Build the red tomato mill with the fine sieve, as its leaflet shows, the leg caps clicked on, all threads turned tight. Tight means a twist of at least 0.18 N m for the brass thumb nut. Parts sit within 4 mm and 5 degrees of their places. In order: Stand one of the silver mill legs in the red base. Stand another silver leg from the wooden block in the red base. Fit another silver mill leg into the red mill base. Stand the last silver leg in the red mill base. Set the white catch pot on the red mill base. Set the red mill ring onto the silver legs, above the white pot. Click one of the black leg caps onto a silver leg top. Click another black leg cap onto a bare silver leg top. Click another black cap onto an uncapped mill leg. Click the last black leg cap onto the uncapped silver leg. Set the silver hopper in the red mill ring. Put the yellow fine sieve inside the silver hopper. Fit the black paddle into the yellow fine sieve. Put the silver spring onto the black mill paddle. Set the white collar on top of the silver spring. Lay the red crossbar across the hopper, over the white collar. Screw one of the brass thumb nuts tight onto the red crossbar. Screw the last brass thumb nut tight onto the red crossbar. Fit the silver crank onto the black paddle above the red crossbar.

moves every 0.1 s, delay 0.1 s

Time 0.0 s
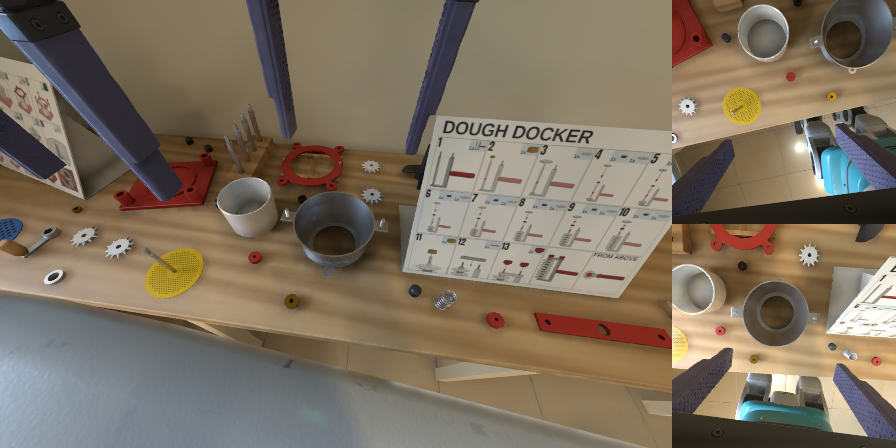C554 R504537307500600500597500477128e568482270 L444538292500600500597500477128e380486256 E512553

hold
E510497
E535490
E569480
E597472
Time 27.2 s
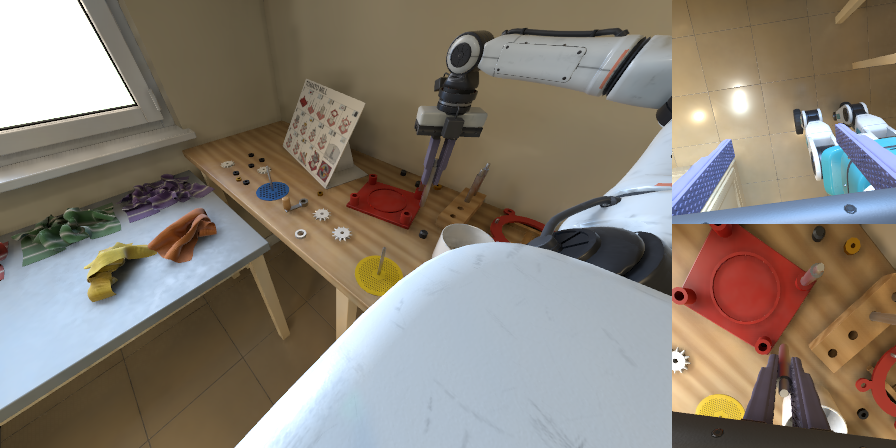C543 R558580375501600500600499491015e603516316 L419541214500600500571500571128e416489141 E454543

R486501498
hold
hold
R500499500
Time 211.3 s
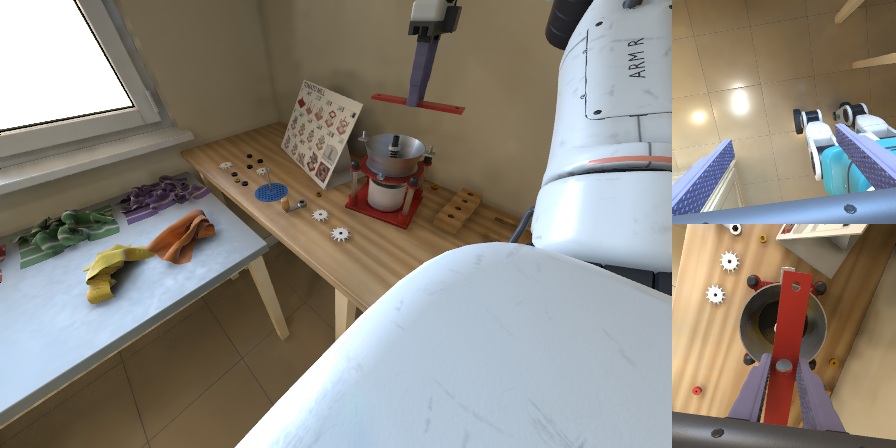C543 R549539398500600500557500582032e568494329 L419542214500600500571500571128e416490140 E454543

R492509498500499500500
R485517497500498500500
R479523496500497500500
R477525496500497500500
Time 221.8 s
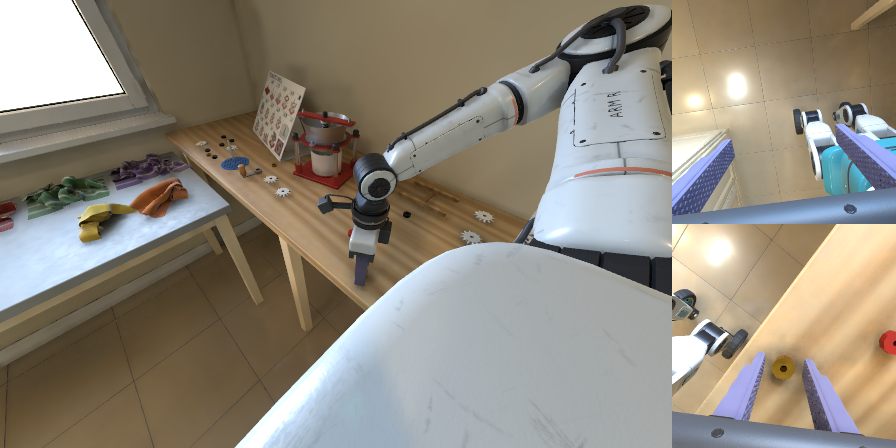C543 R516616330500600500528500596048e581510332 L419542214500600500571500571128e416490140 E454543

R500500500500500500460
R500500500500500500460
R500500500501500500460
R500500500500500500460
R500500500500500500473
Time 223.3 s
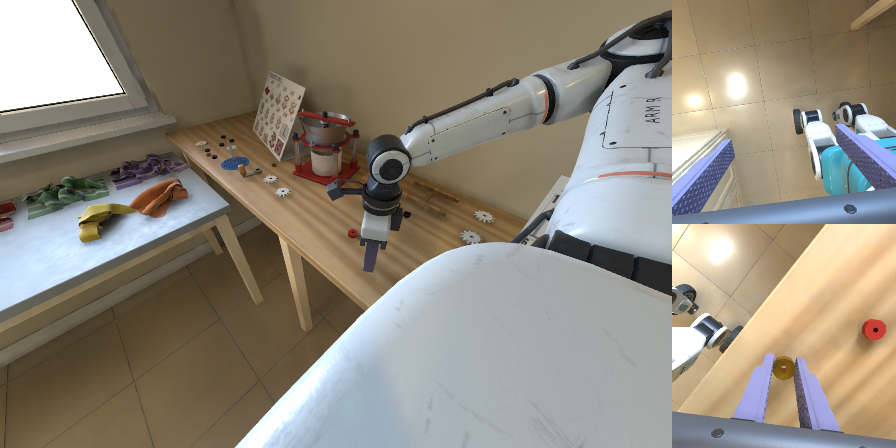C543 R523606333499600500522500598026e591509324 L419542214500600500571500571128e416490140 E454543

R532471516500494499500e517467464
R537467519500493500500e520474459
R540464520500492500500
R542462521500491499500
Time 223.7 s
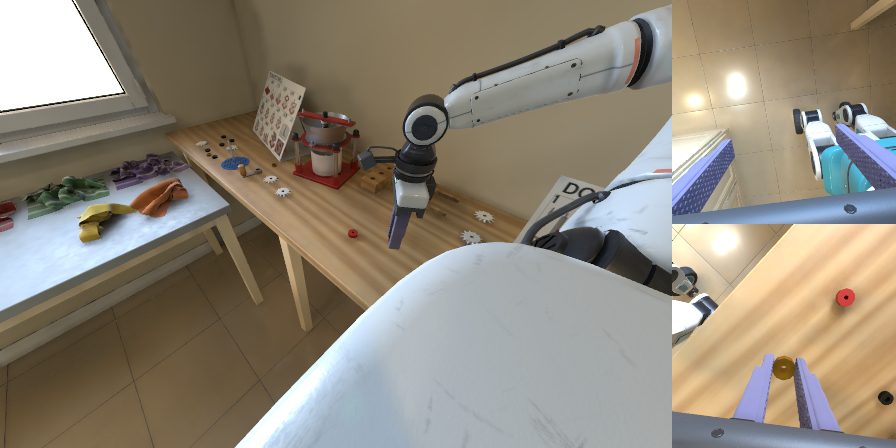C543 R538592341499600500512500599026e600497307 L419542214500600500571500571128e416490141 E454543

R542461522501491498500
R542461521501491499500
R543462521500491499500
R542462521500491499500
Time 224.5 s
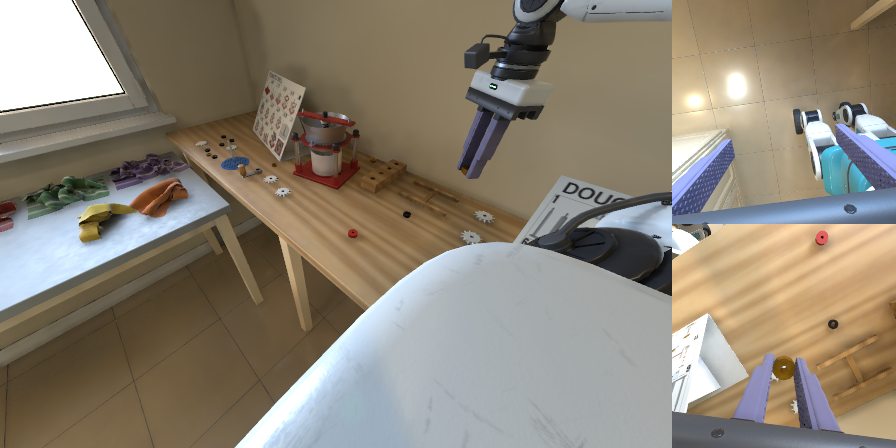C543 R576558359499600500485500599026e607496291 L419542214500600500571500571128e416490141 E454543

R528475514501494499500
R522481511500495499500
R512489507500497499500
hold
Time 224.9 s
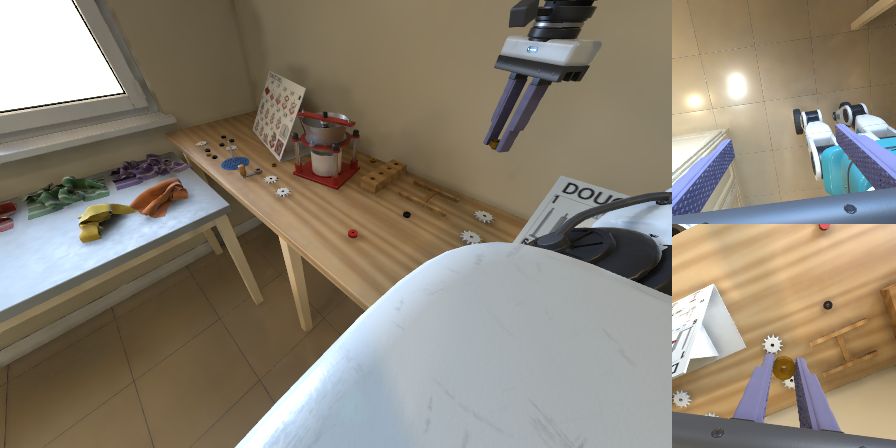C543 R585550364499600500478500598026e607496293 L419543214500600500571500571128e416490140 E454543

hold
hold
hold
B504500500
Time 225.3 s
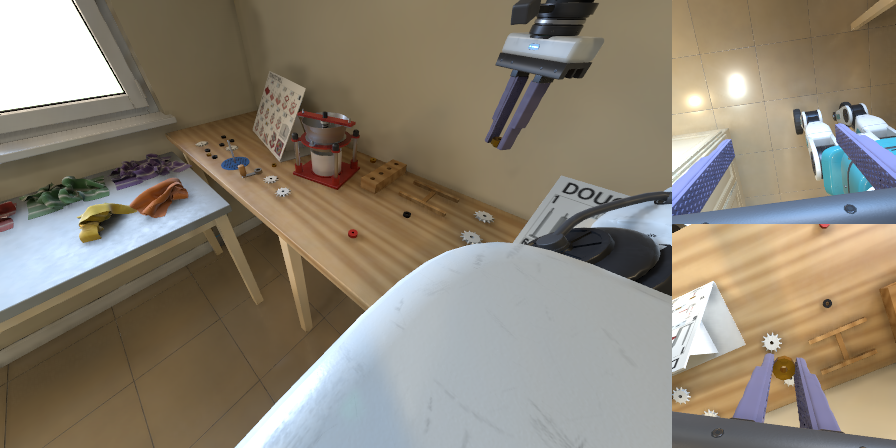C543 R585550364500600500478500598026e607496293 L419543214500600500571500571128e416490140 E454543

B512500500
B522500500
B531500500
B539500500
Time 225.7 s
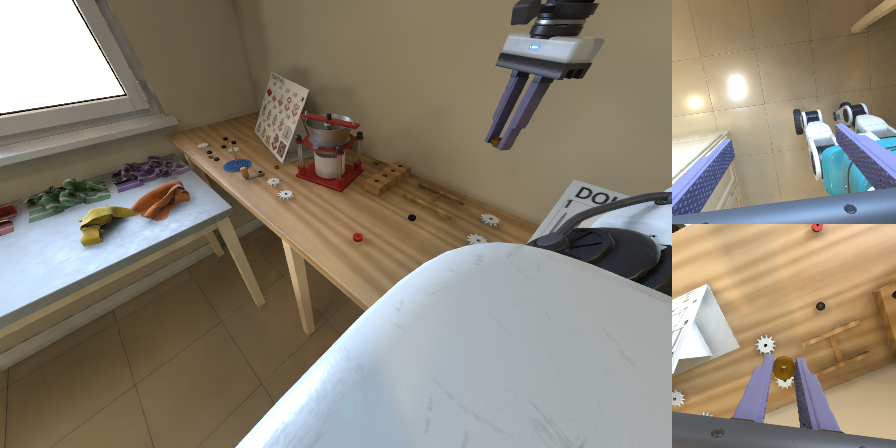C543 R585550364500600500478500598026e607496293 L419542214500600500571500571128e416490141 E454543

B547500499
B553500499
B558500500
B562500500
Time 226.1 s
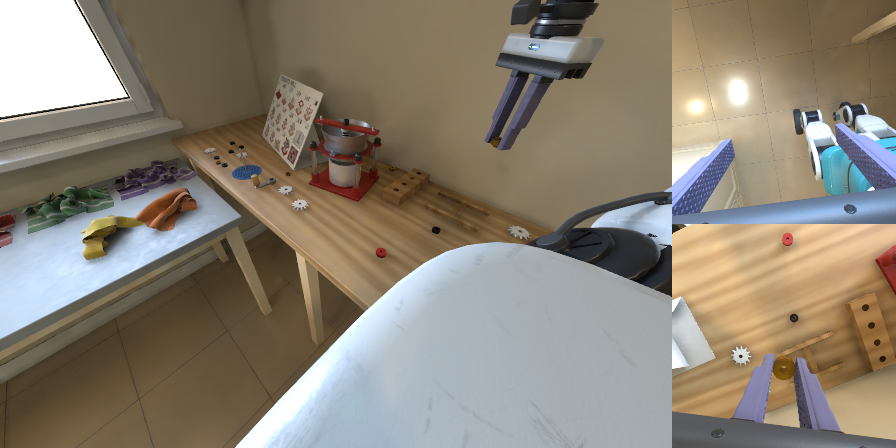C543 R585550364500600500478500598026e607496293 L419542214500600500571500571128e416490140 E454543

R500500500 B565500499
B567500499
B568500500
B566500500
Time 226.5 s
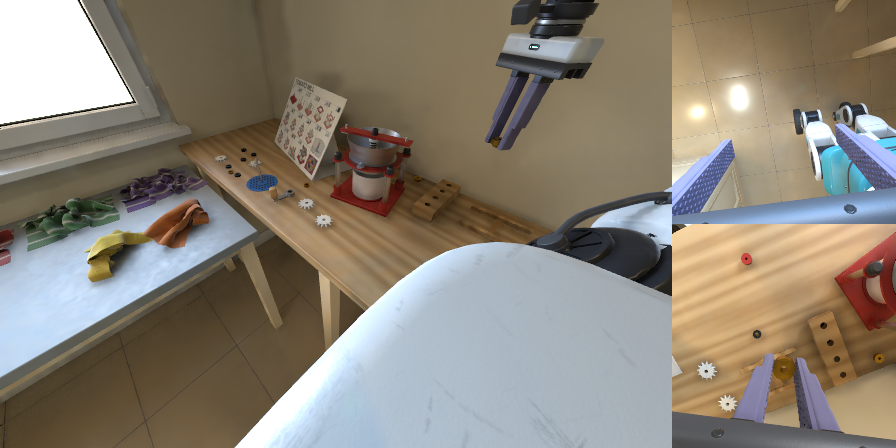C543 R585550364500600500478500598026e607496293 L419542214500600500571500571128e416490140 E454543

B564500499
B560500499
B555500500
B549500500
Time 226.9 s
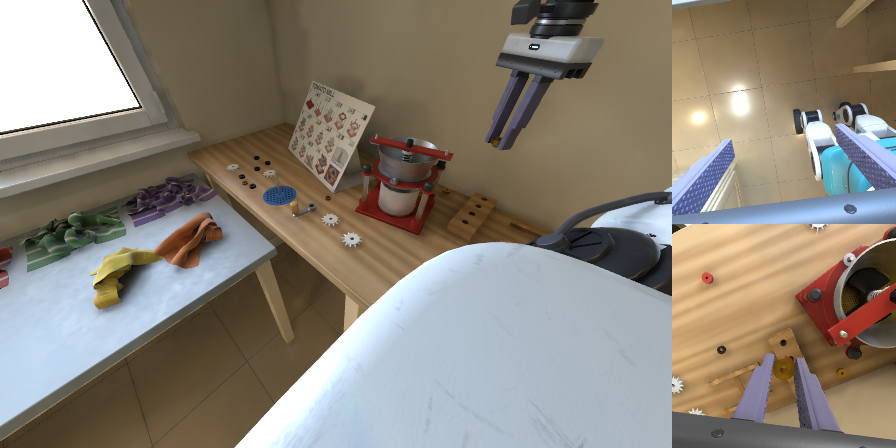C544 R585550364500600500478500598026e607496293 L419543214500600500571500571128e416490140 E454543

B543500499
B535500499
B526500500
B517500500
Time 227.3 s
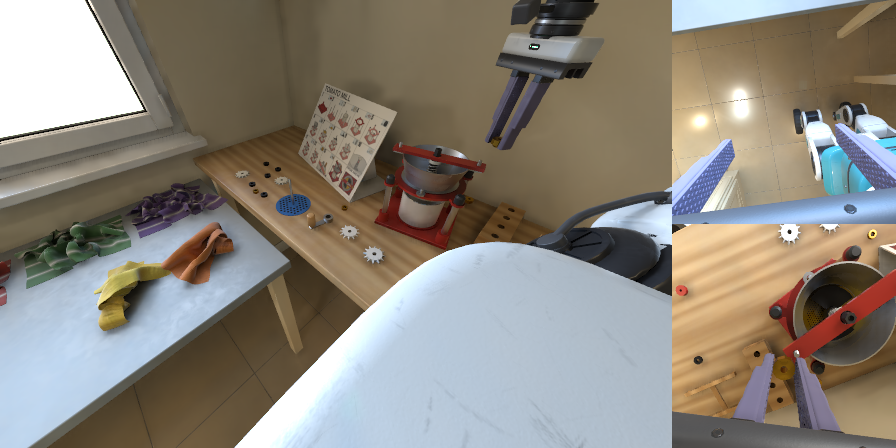C544 R585550364500600500478500598026e607496293 L419543214500600500571500571128e416489140 E454543

B508500500
hold
hold
R500509499 B500500500
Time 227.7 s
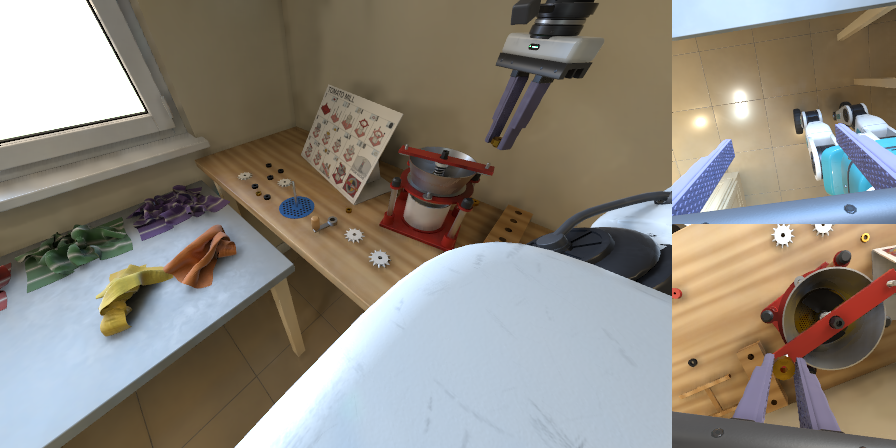C543 R585550364500600500478500598026e607496293 L419542214500600500571500571128e416490141 E454543

R498518499500499500500
R498513499
hold
hold
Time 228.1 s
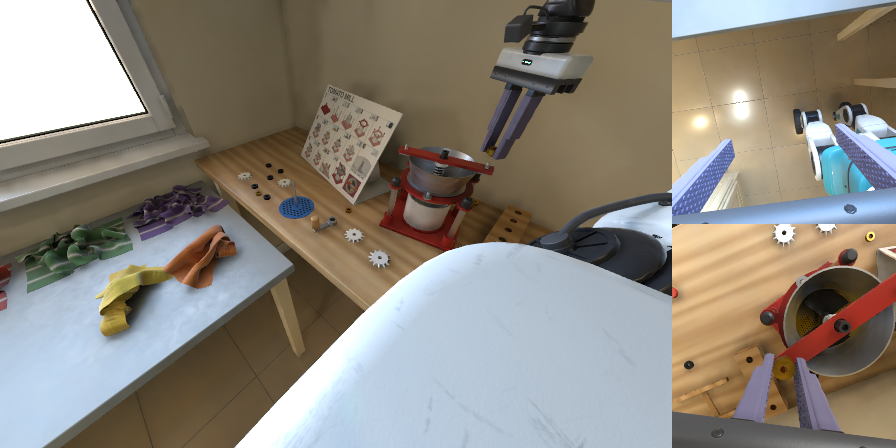C543 R585555363500600500477500597026e608498292 L419542214500600500571500571128e416490140 E454543

R500500500
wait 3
R500500501
hold
hold
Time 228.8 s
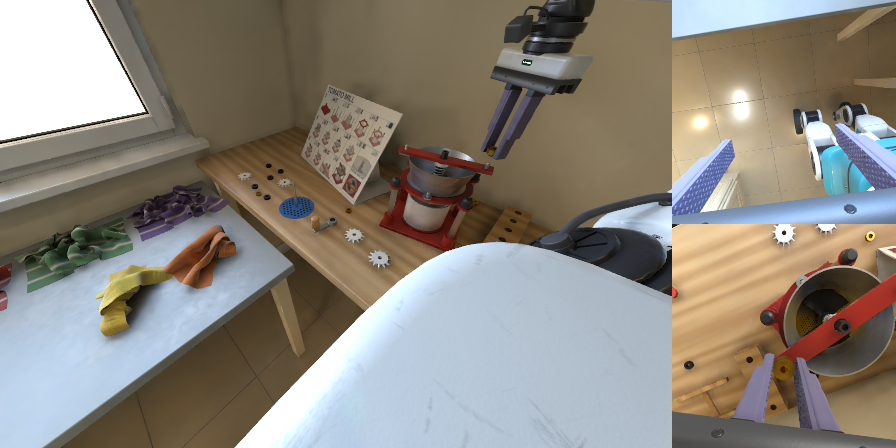C543 R585555364500600500477500597026e608498293 L419543214500600500571500571128e416490140 E454543

hold
R503506503
R506512506
R505513505
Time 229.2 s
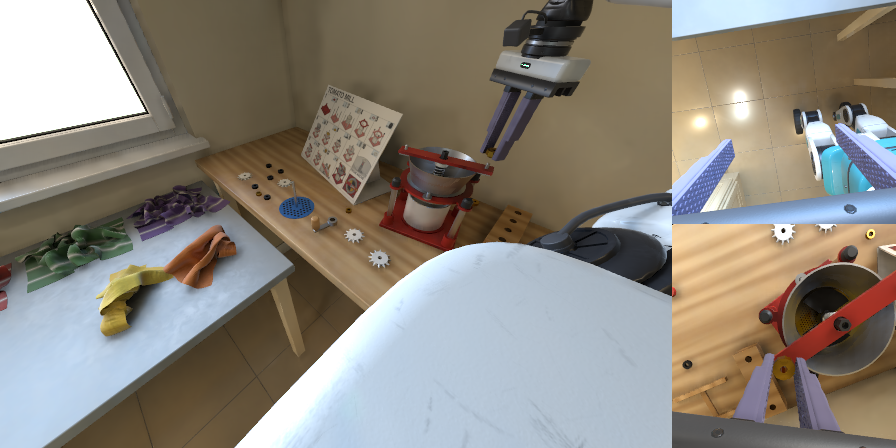C543 R586557365500600500477500597026e609499294 L419543214500600500571500571128e416490141 E454543

R503509502
R501506500
R500506500
R500506500
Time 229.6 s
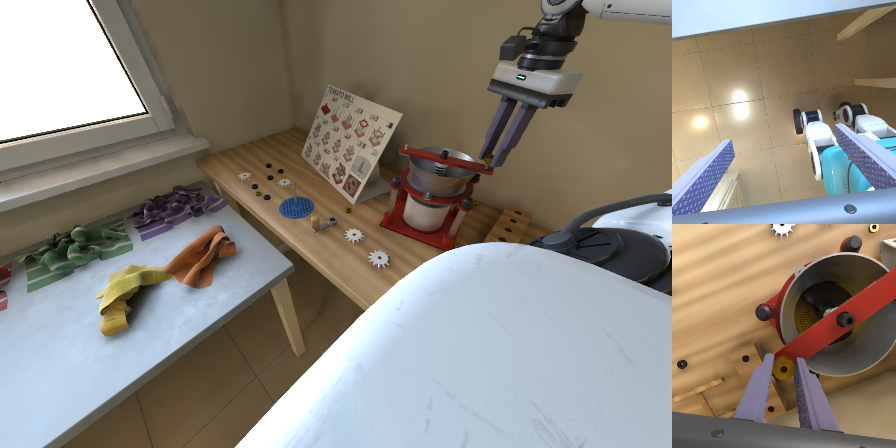C543 R587561365500600500477500597026e609500294 L419543214500600500571500571128e416490141 E454543

R500505500
hold
hold
R500501501500523500500e496492498
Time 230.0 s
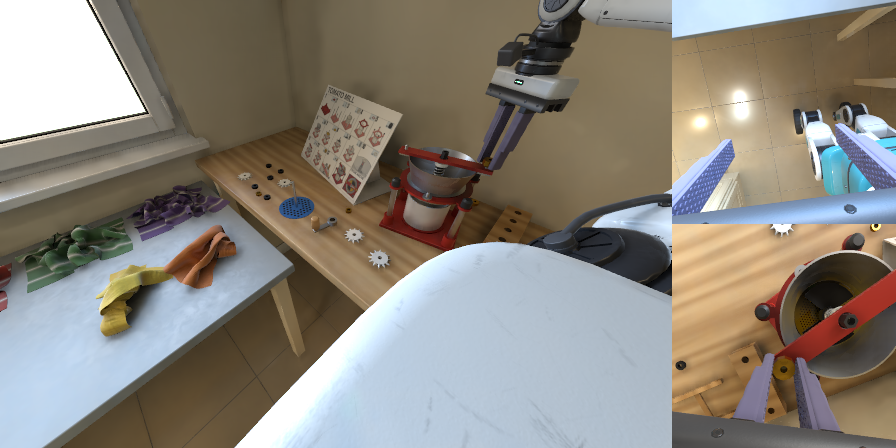C543 R587562365500600500477500597026e609501294 L419543214500600500571500571128e416490141 E454543

R500501501500546500500
R499501500500553500500e490482496
R499501500500553500500
R500501500500554500500
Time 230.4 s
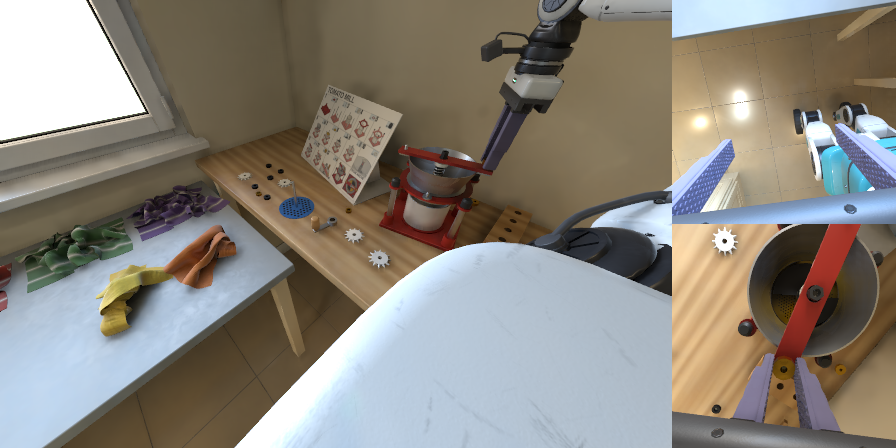C543 R587562366500600500549500587026e605494293 L419543214500600500571500571128e416490141 E454543

R500501500500554500500e495493499
R500501500500554500500e499499500
R500501500500554500500e499498500
R500501500500554500500e500500501
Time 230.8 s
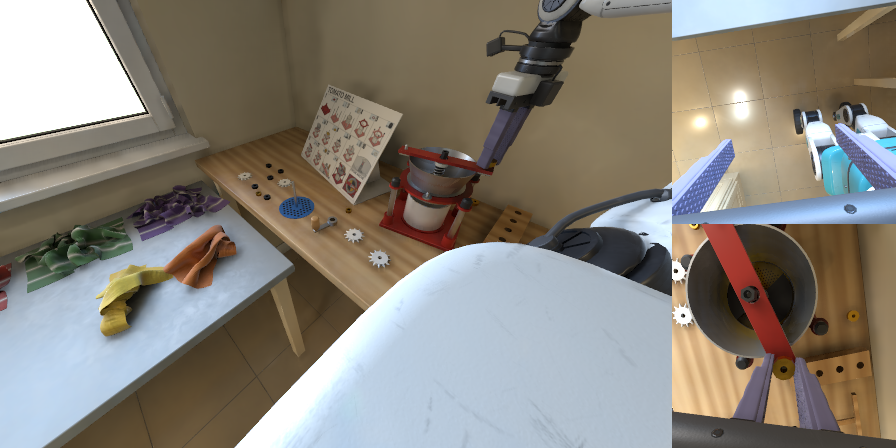C543 R587562366500600500598500522026e604491292 L419543214500600500571500571128e416490141 E454543

R500501500500553500500e499499500
R500501500500553500500e499500500
R500501500500554501500e502503501
R499501500500554501500e501501501
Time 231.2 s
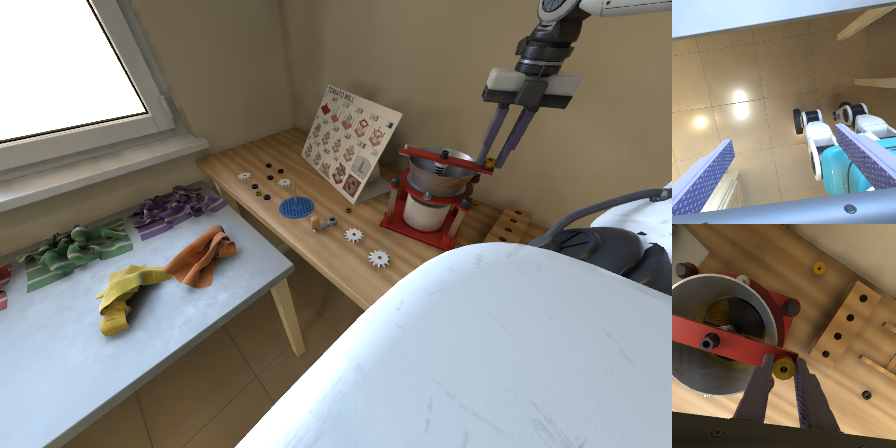C543 R587562366500600500583500444026e604491292 L419542214500600500571500571128e416490141 E454543

R499501500500554500500e500500500
R499501500500554500500e501501500
R499501500500554501500e501501500
R499501500500554501500e501501499
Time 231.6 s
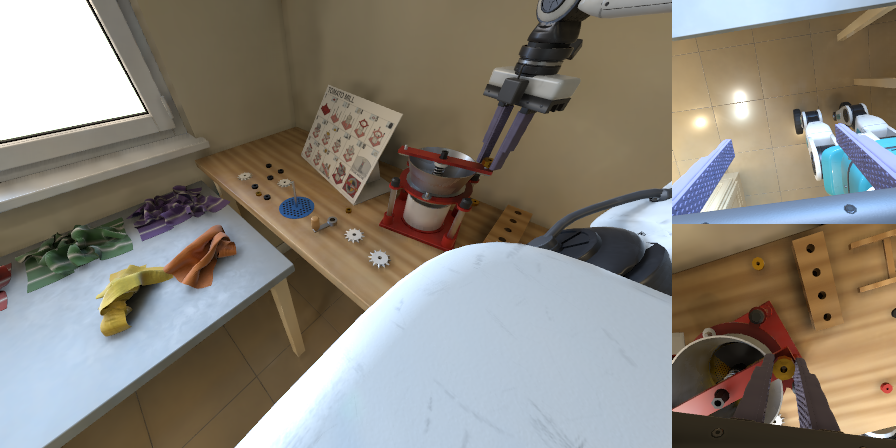C543 R587562366500600500514500401026e604491292 L419543214500600500571500571128e416490141 E454543

R499501500500554501500e502502499
R499501500500553500500e499499499
R499501500500550500500
R499501500500531500500
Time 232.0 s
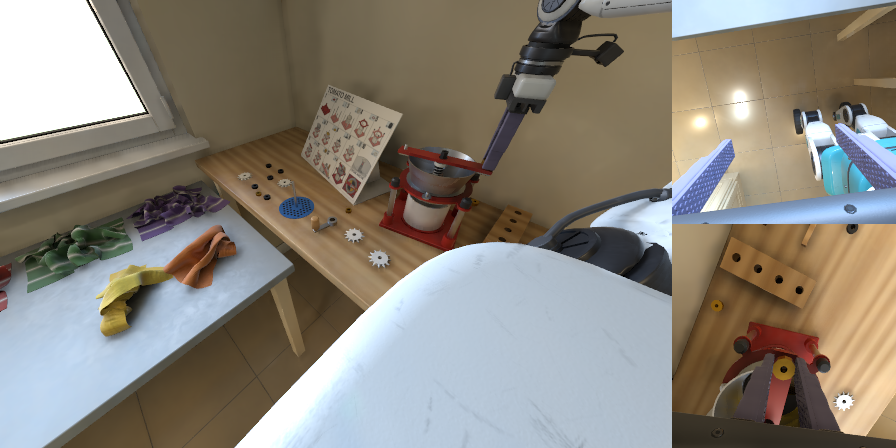C543 R587562365500600500439500421026e602490292 L419542214500600500571500571128e416490141 E454543

hold
R500501500501501500500
hold
R500501501500500500500
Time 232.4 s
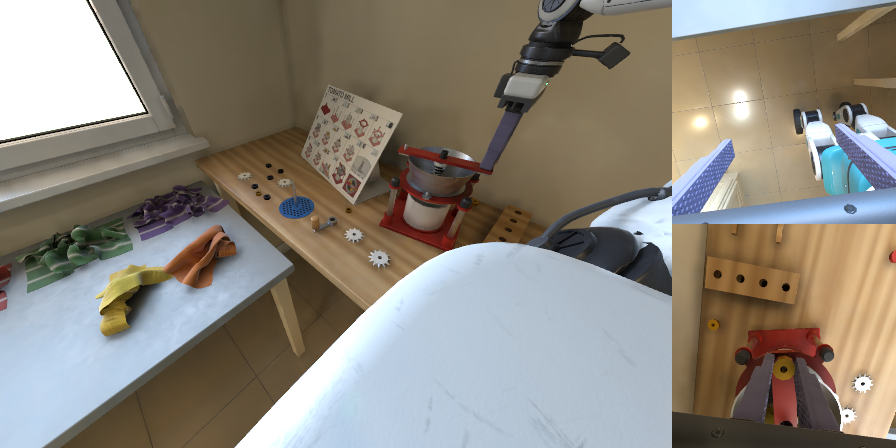C543 R587562365500600501432500427026e602489292 L419542214500600500571500571128e416490141 E454543

hold
hold
R500500500500500500500
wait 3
R500500501500500500510
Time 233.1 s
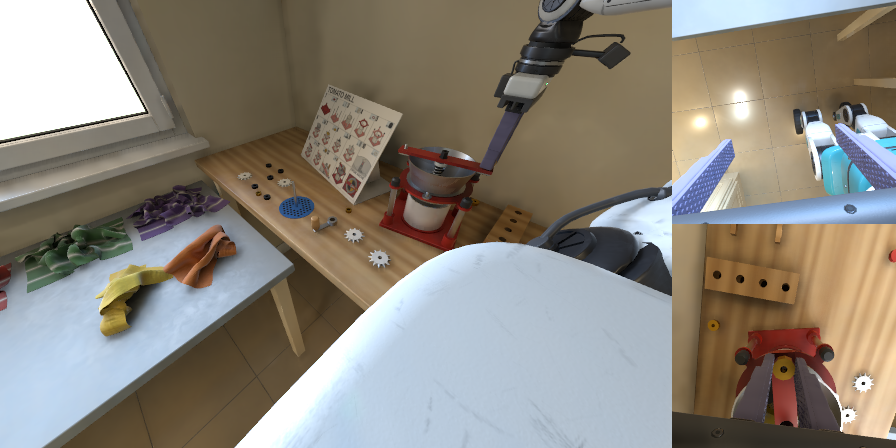C543 R587562365500600500431500427026e602489292 L419542214500600500571500571128e416490141 E454543

R500500501500500500509
hold
R500500500
R500500500500498500500
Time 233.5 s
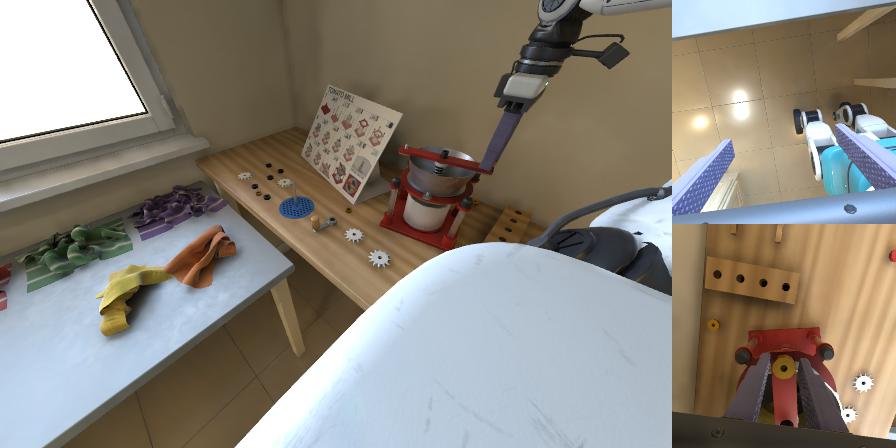C543 R587562366500600500431500427035e602489292 L419542214500600500571500571128e416490140 E454543

R500501500500480500500
R499501500500459500500
R499501500500448500500
R500500500500446500500
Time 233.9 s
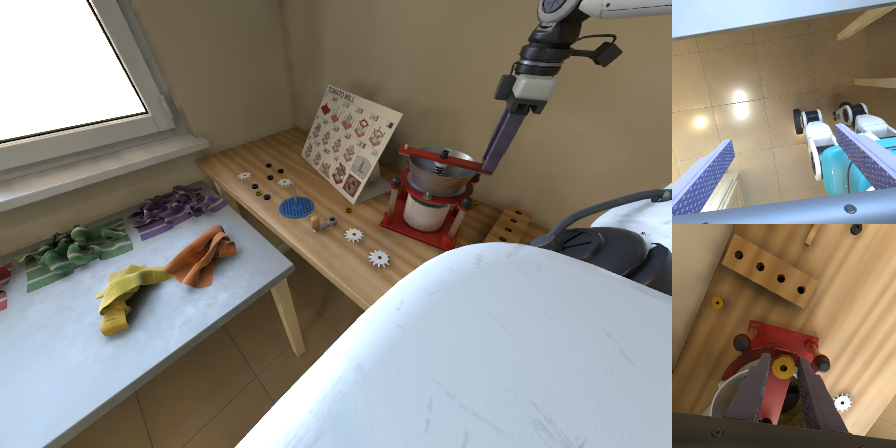C543 R587562366500600501477501403035e606494292 L419542214500600500571500571128e416490140 E454543

R500500500500445500500
R500500500500445500500
R500500500500446499500
R500500500500446499500e504511504
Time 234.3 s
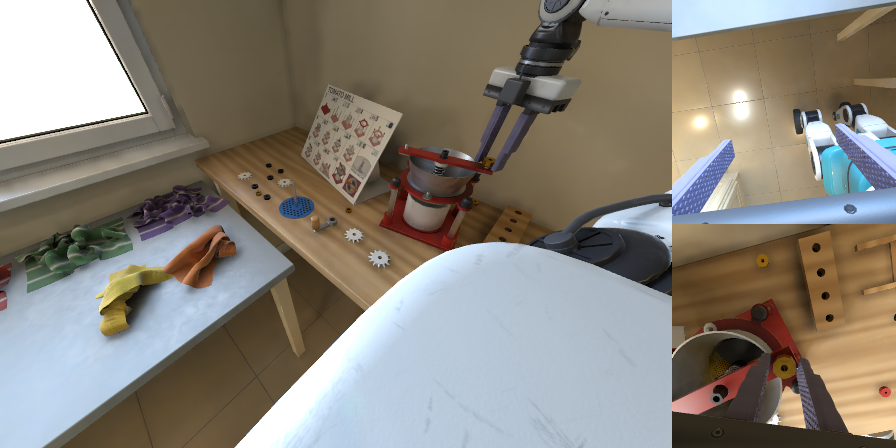C543 R587562366500600501557501418035e610502294 L419542214500600500571500571128e416490140 E454543

R500500500500445500500
R500500500500445500500
R500501500500446499500
R500501500500446499500
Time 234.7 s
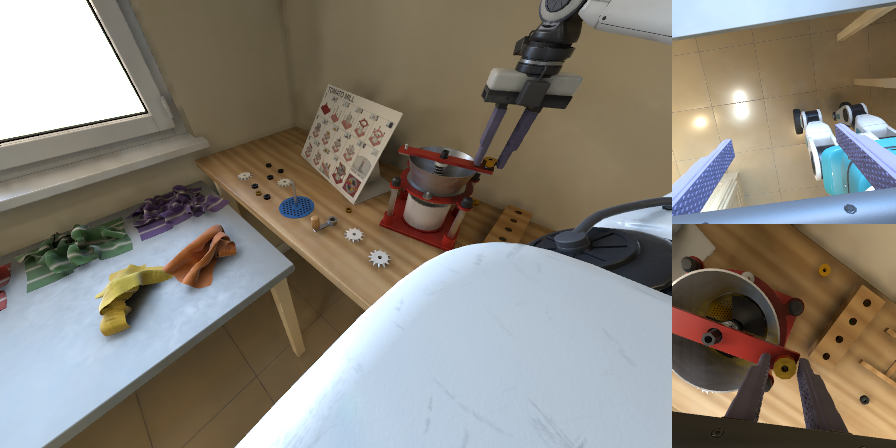C543 R587562366500600501599500487035e612508295 L419542214500600500571500571128e416489141 E454543

R500500500500445500500
R500500500500445500500
R500500500500446499500e499498501
R500500500500446499500
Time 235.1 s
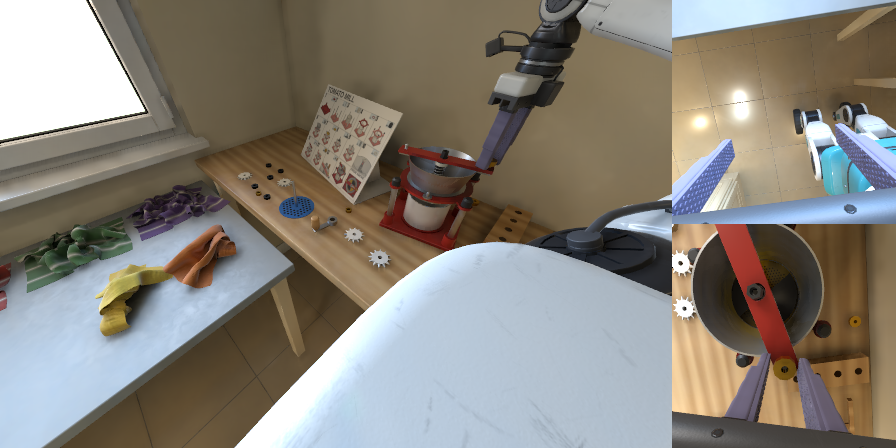C543 R587562366500600500576500565035e613511297 L419542214500600500571500571128e416489140 E454543

R500499500500445500500e501502500
R500500500500445500500e499497499
R500500500500446500500
R500500500500447500487e500501501
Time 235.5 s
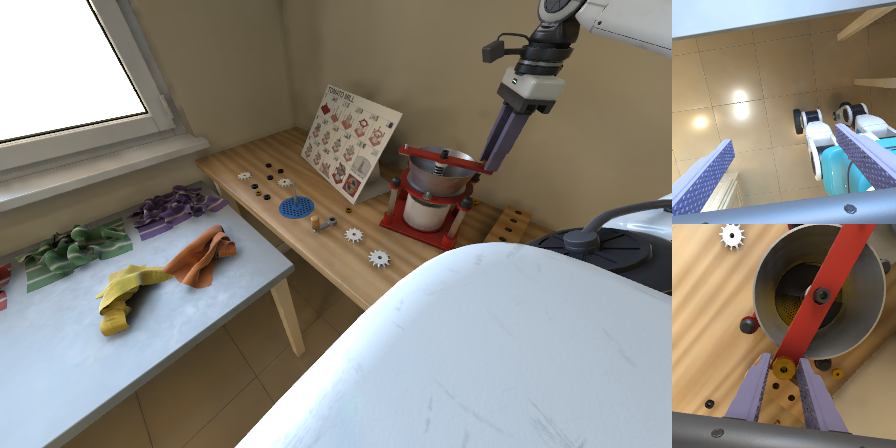C543 R587562366500600500503500600035e613511297 L419542214500600500571500571128e416489141 E454543

R500500500501464500500
R500500500500486500500
R500500500
hold
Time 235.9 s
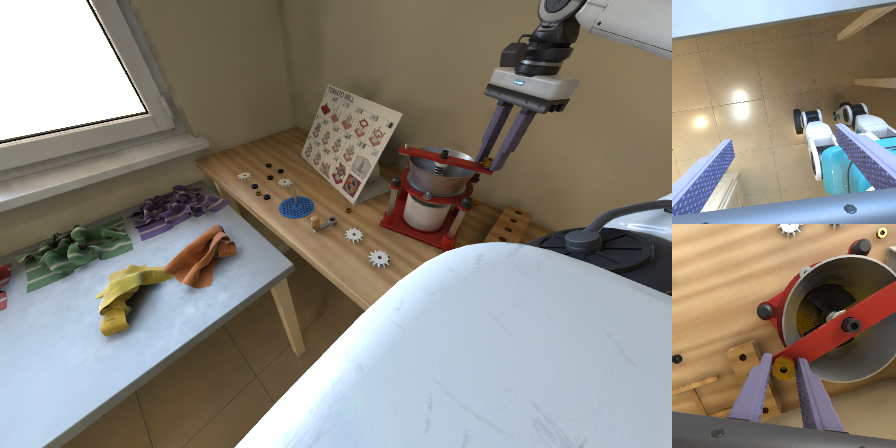C543 R587562366499600500470500595026e613512297 L419542214500600500571500571128e416490141 E454543

hold
R500500500500502500500
R500500500500519500494
R500500500500541500500
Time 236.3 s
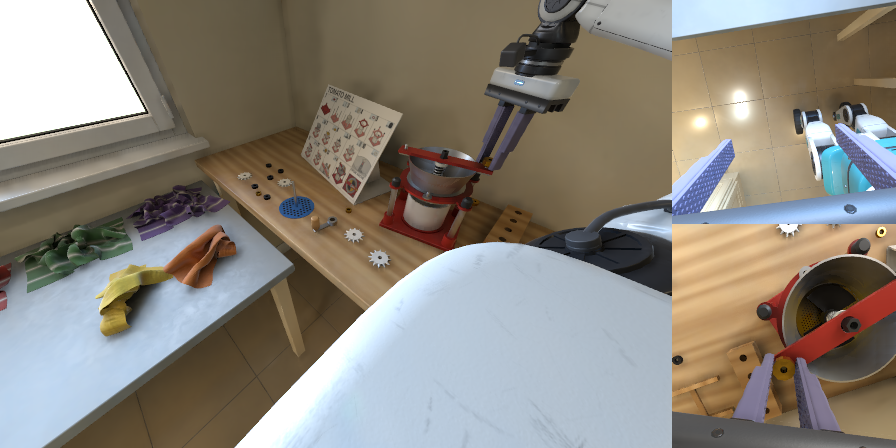C543 R587562366499600500482500598026e613511297 L419542214500600500571500571128e416490140 E454543

R500500500500552500500e496486496
R500500500500554500500
R500500500500554500500
R500501500500555500500
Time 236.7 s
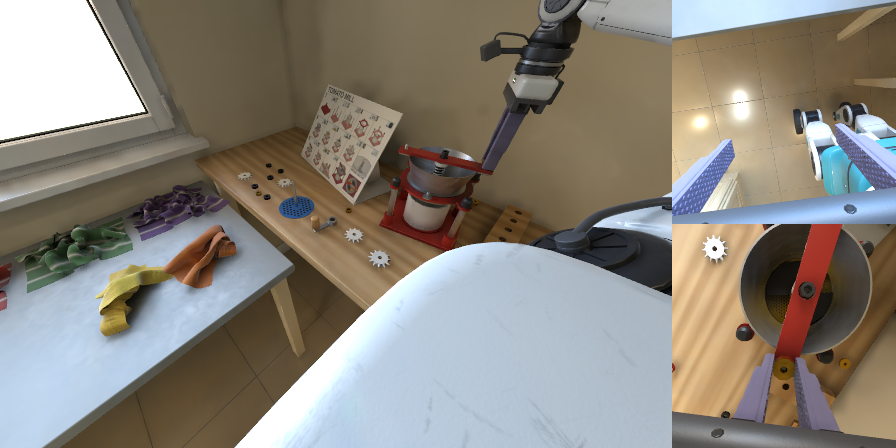C543 R587562366500600500559500581025e611505295 L419542214500600500571500571128e416490141 E454543

R500501500500555500500
R500501500499554500500e492483497
R500501500500554500500
R500501500500555500500
